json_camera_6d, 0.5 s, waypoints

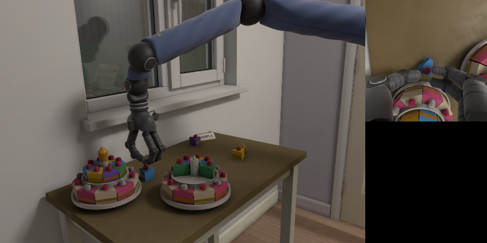R -128 136 1007, 7 97 23, 77 9 -63, 19, tips 0 -22 159, 15 20 160, -15 20 160. Base. Camera 441, -4 -97 -25
{"arm": {"position": [-0.128, 0.136, 1.007], "rotation": [0.632, -0.223, 0.742, 0.771, 0.095, -0.629], "gripper": 0.019, "thumb": [0.000, -0.022, 0.159], "index": [0.015, 0.020, 0.160], "middle": [-0.015, 0.020, 0.160]}, "base": [0.000, 0.000, 0.000]}

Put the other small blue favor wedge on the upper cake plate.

{"arm": {"position": [-0.129, 0.148, 1.009], "rotation": [0.630, -0.220, 0.745, 0.774, 0.099, -0.626], "gripper": 0.019, "thumb": [0.000, -0.022, 0.159], "index": [0.015, 0.019, 0.160], "middle": [-0.015, 0.020, 0.160]}, "base": [0.000, 0.000, 0.000]}
